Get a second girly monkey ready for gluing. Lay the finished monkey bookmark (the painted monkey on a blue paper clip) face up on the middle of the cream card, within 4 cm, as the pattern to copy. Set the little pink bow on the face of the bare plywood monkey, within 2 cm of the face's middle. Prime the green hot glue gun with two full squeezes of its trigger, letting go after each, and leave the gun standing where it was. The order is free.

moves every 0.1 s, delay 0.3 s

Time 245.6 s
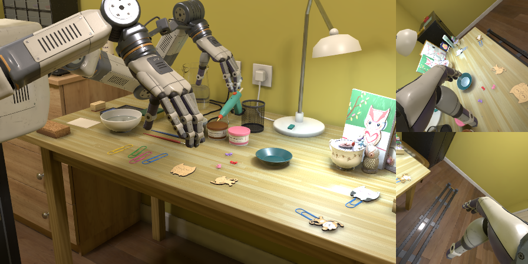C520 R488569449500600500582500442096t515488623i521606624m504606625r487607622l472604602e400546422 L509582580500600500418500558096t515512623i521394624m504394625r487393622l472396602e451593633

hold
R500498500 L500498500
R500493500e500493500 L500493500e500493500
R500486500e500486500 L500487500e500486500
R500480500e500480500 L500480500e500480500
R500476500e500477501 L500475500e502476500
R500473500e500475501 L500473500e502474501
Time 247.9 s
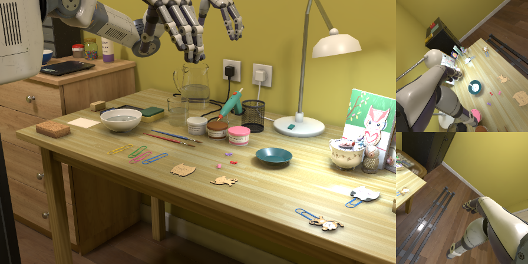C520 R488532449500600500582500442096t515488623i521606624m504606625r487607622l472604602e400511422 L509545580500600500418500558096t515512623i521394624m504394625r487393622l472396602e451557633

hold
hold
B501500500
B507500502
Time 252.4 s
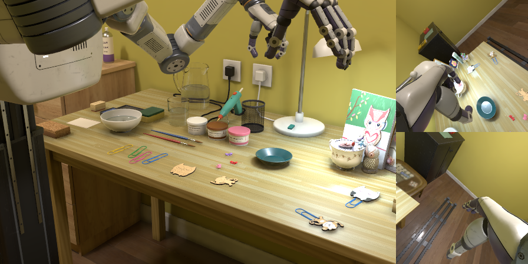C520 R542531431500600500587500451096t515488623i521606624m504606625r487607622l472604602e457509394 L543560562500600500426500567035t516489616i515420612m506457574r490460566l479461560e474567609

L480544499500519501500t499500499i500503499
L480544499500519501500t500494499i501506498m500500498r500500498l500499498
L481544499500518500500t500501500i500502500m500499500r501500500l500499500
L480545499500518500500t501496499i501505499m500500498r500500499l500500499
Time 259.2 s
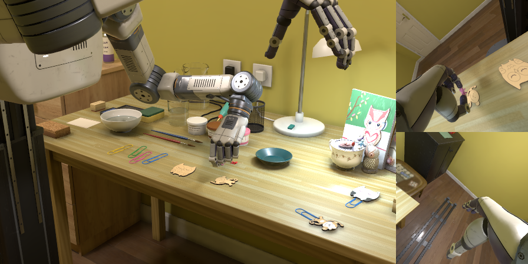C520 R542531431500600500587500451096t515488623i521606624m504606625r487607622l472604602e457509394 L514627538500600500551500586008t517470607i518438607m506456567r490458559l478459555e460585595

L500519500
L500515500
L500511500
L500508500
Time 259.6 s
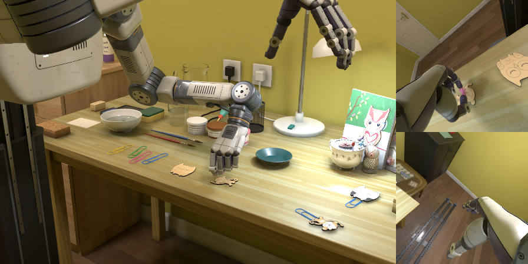C520 R542531431500600500587500451096t515488623i521606624m504606625r487607622l472604602e457509394 L514634538500600500551500586008t517470607i518438607m506456567r490458559l478459555e459587594

L500506500
hold
hold
Lt500499500i500503500
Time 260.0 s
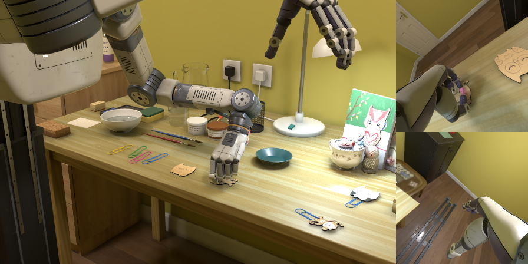C520 R542531431500600500587500451096t515488623i521606624m504606625r487607622l472604602e457509394 L514639538500600500551500586008t518470606i518437607m506456567r490458559l478459555e458587593

Lt500499500i500501500
Lt500501500i500499500
Lt500504501i500497500
Lt499506502i499495501
Lt498513502i498487501m500500503r500500502l500500502
Lt498515501i497485501m500501505r500502503l500502503
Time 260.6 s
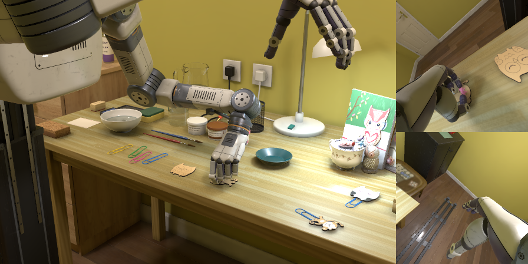C520 R541531431500600500587500451096t515488623i521606624m504606625r487607622l472604602e457509394 L514639538501600500551500586008t518469605i518436607m506456567r490458559l478459555e458587593

Lt498513500i498485501m500501505r500502504
Lt499510500i498489501m500500504l501501503
Li500499501r500500502
L500503502500500501500i500504500r500500502
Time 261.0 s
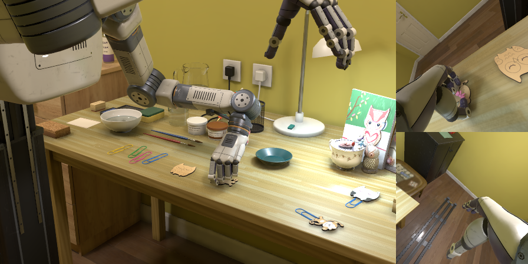C520 R541531431500600500587500451096t515488623i521606624m504606625r487607622l472604602e457509394 L514639538500600500551500586023t516479606i517427606m506456570r490459561l478460556e458587593

Lt501505499i501506500l500500501
Lr500500502
Lt502503498
Lt502502498
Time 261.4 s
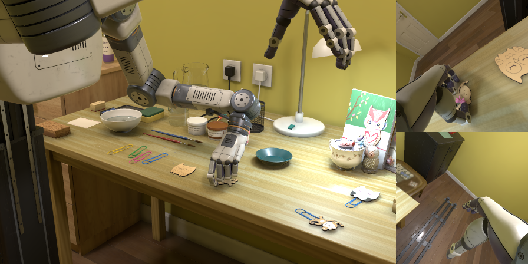C520 R541531431500600500587500451096t515488623i521606624m504606625r487607622l472604602e457509394 L514639537501600500551500586032t514485607i516420608m506456574r491460564l479461559e458587593

L500502500t502501498
Lt502500498
hold
L499501500t501500498
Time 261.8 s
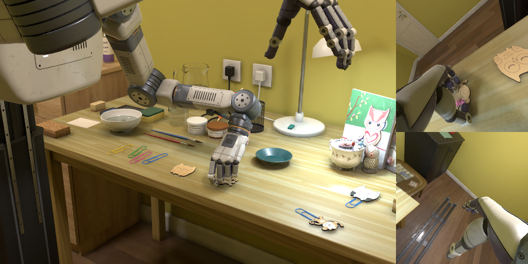C520 R542531431500600500587500451096t515488623i521606624m504606625r487607622l472604602e457509394 L514640538500600500551500586031t515486607i516424607m506456574r491460566l479461560e458587593

L499499500
L500498500t500499500i500502500r500499499
L500496499t499497500i500503500m500500497r500500497l500499498
Ll501500497
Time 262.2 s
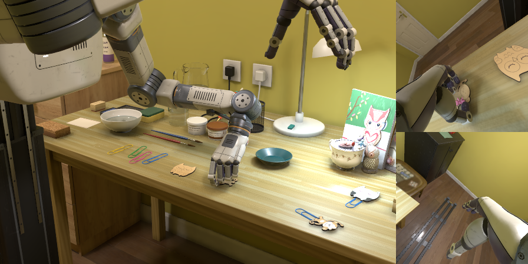C520 R542531431500600500587500451096t515488623i521606624m504606625r487607622l472604602e457509394 L514640538500600500551500586029t517484607i516424607m506456574r491460566l479461560e459587593

L500498500i500503499m500500497r500500497
Lt500500499i500498500m500500503r500500502l500500502
Ll500500502
Lt500501500
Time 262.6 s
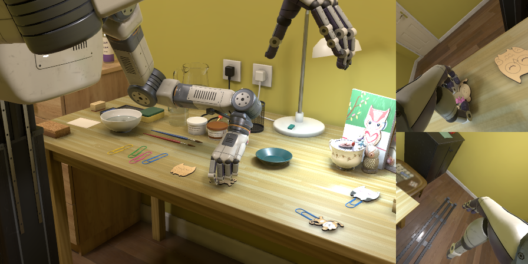C520 R542531431500600500587500451096t515488623i521606624m504606625r487607622l472604602e457509394 L514639538500600500551500586026t516482607i516426608m506456572r491460564l479461558e459587593

Lt500501500l500500501
hold
hold
hold
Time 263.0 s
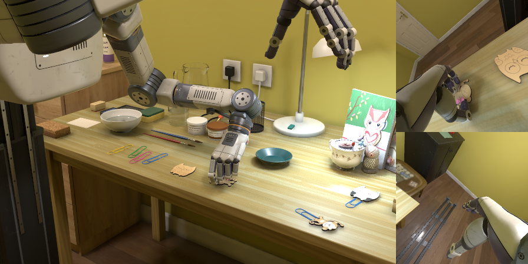C520 R542531431500600500587500451096t515488623i521606624m504606625r487607622l472604602e457509394 L514638538500600500551500586027t516482606i516424607m506456574r491460566l479461559e459587593

hold
hold
hold
hold
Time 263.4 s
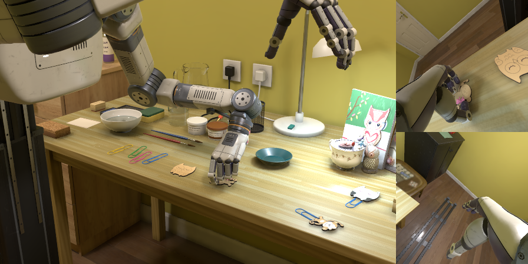C520 R542531431500600500587500451096t515488623i521606624m504606625r487607622l472604602e457509394 L514639538500600500551500586028t516483606i516424608m506456575r491460566l479461560e459587593

hold
hold
hold
hold
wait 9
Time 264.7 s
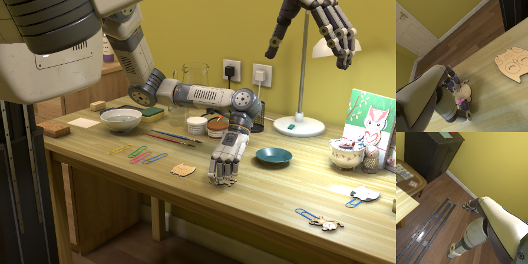C520 R542531431500600500587500451096t515488623i521606624m504606625r487607622l472604602e457509394 L514639538500600500551500586028t516483606i516424608m506456575r491460566l479461560e459587593

hold
hold
hold
hold
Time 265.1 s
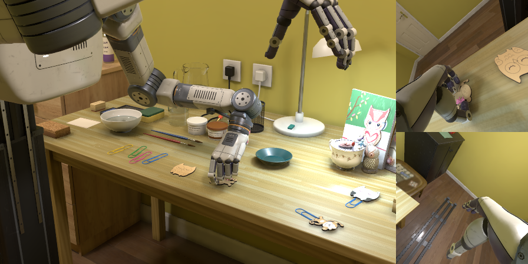C520 R542531431500600500587500451096t515488623i521606624m504606625r487607622l472604602e457509394 L514639538500600500551500586028t516483606i516424608m506456575r491460566l479461560e459587593

hold
hold
hold
hold
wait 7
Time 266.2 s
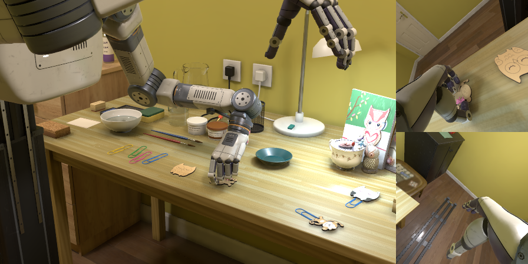C520 R542531431500600500587500451096t515488623i521606624m504606625r487607622l472604602e457509394 L514639538500600500551500586028t516483606i516424608m506456575r491460566l479461560e459587593

hold
hold
hold
hold
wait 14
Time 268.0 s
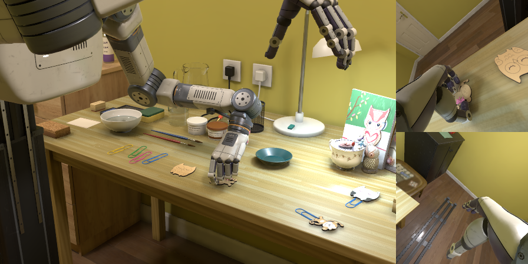C520 R542531431500600500587500451096t515488623i521606624m504606625r487607622l472604602e457509394 L514639538500600500551500586028t516483606i516424608m506456575r491460566l479461560e459587593

hold
hold
hold
hold
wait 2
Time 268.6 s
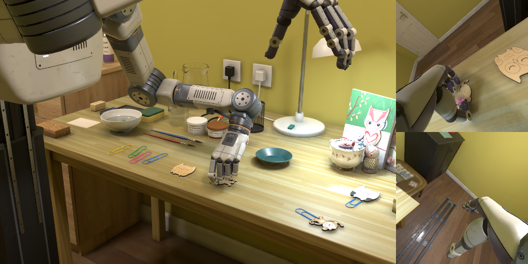C520 R542531431500600500587500451096t515488623i521606624m504606625r487607622l472604602e457509394 L514639538500600500551500586028t516483606i516424608m506456575r491460566l479461560e459587593

hold
hold
hold
hold
hold
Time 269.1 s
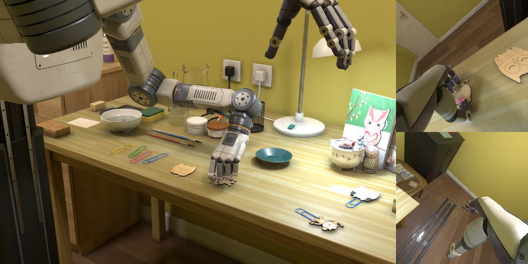C520 R542531431500600500587500451096t515488623i521606624m504606625r487607622l472604602e457509394 L514639538500600500551500586028t516483606i516424608m506456575r491460566l479461560e459587593

hold
hold
hold
hold
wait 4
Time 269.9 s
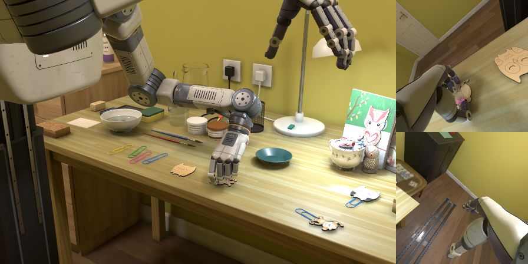C520 R542531431500600500587500451096t515488623i521606624m504606625r487607622l472604602e457509394 L514639538500600500551500586028t516483606i516424608m506456575r491460566l479461560e459587593

hold
hold
hold
hold
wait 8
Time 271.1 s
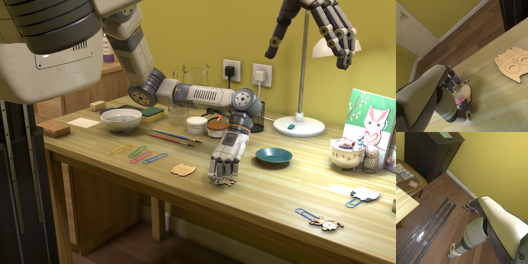C520 R542531431500600500587500451096t515488623i521606624m504606625r487607622l472604602e457509394 L514639538500600500551500586028t516483606i516424608m506456575r491460566l479461560e459587593

hold
hold
hold
L498499499
L496499499
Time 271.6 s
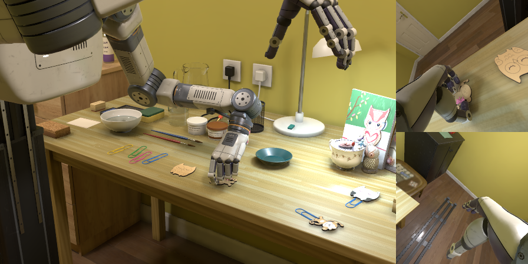C520 R542531431500600500587500451096t515488623i521606624m504606625r487607622l472604602e457509394 L514639538500600500551500586028t516483606i516424608m506456575r491460566l479461560e459587593

L494499498
L493500497
L493500496
L492501496
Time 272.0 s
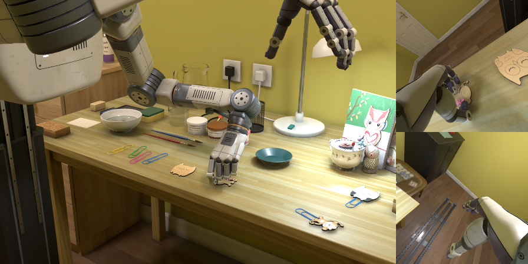C520 R542531431500600500587500451096t515488623i521606624m504606625r487607622l472604602e457509394 L513638537500600500551500586028t516483606i516424608m506456575r491460566l479461560e458587593

L493501497
L495500498
L498500498
hold
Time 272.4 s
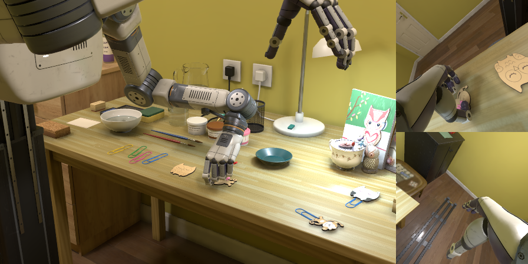C520 R542531431500600500587500451096t515488623i521606624m504606625r487607622l472604602e457509394 L510638536500600500551500586028t516483606i516424608m506456575r491460566l479461560e456587594

L500500500
hold
hold
hold
